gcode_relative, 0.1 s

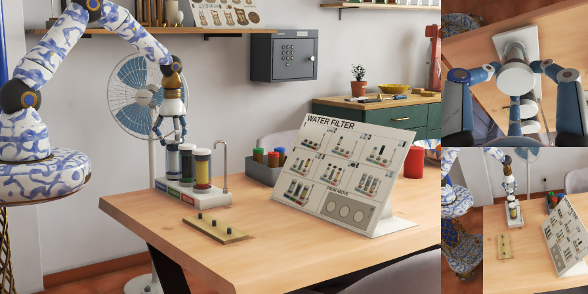R 444 302 163, 1 -1 -100, 99 -14 1, 51, tips 0 -32 145, 30 18 146, -29 18 146. Base. Camera 671 -1497 519, -4 98 -20, 100 4 0

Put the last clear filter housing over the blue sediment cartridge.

G91 G1 X0.9 Y0.3 Z0.9 A-0.4 B0.2 C-12.6 S36.5
